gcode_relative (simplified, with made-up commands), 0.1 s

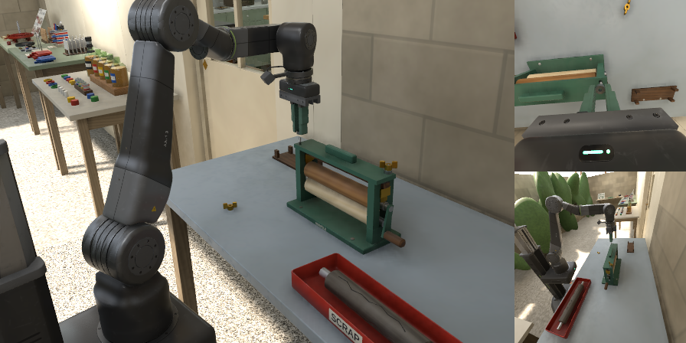R 593 43 219, 1 0 -100, 16 99 0, 17. Base. Camera -256 -797 619, 59 71 -40, 75 -66 -6

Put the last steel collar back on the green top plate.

G91 G1 X0.2 Y0.5 Z-2.2 A0.0 B0.0 C0.0 S0.0
